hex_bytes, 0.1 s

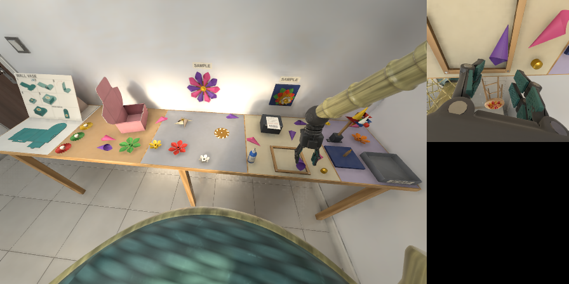R 462 592 412, 11 95 -30, 93 -20 -30, 62. Base. Camera 1450, 0 75 67, 100 0 0

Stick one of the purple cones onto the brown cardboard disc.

8047F184180080080072C800800800
